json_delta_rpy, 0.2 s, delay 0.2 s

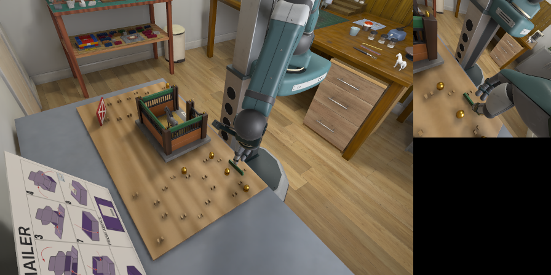R 251 -387 62, -5 -21 -98, -30 93 -18, 16, tips 15 32 124, 24 62 125, 6 62 125. Base. Camera 589 -786 653, -56 43 -70, 56 83 6

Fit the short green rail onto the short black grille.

{"arm": {"position": {"x": -0.7, "y": -0.5, "z": -12.4}, "rotation": {"roll": 0.0, "pitch": 0.6, "yaw": -0.3}}}
